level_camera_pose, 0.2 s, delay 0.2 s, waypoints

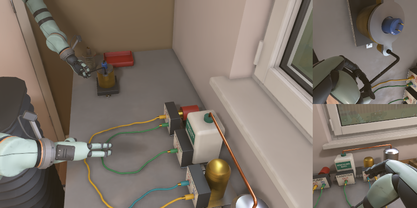R -163 505 457, 21 62 76, 97 -2 -25, 81, tips 13 -10 103, 18 89 104, 3 90 105. L -280 606 949, 77 4 -63, 0 -100 -6, 0, tips 15 -32 91, 16 -43 92, 6 -38 52. Base. Camera 751, 1 63 78, 100 -1 0
R459626364521562576597498475081t500500500i500500500m500500500 L430652487577504437500400494000t500500500i500500500m500500500 B500500500

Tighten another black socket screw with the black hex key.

R459626364521561576597498475081 L428652490567505426499400493000t502483489i503516487
